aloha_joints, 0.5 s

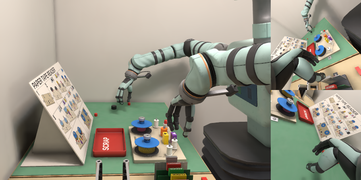R joints 22 93 -27 97 130 -51 -29, 468 -432 69, -1 1 -100, 75 66 0, 35, tips 13 16 104, 20 63 106, 6 63 106. L joints 95 96 -83 142 114 -46 5, 352 170 172, 0 0 -100, -35 94 0, 33, tips 13 -17 104, 18 -62 105, 3 -62 105. Torso joints 204. Base. Camera 530 802 438, -9 -97 -25, -100 8 3
[1.657, 1.680, -1.454, 2.481, 1.989, -0.802, 0.094, 0.41, 0.013, -0.017, 0.104, 0.018, -0.062, 0.105, 0.003, -0.062, 0.105, 0.389, 1.628, -0.474, 1.695, 2.275, -0.889, -0.512, 0.43, 0.013, 0.016, 0.104, 0.020, 0.063, 0.106, 0.006, 0.063, 0.106, 0.204, 0.000, 0.000, 0.000]

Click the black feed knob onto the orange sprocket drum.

[1.658, 1.680, -1.454, 2.482, 1.989, -0.803, 0.095, 0.41, 0.013, -0.017, 0.104, 0.018, -0.062, 0.105, 0.003, -0.063, 0.105, 0.543, 1.545, -0.588, 1.431, 2.052, -0.829, -0.176, 0.44, 0.013, 0.016, 0.104, 0.020, 0.064, 0.106, 0.006, 0.063, 0.106, 0.204, 0.000, 0.000, 0.000]
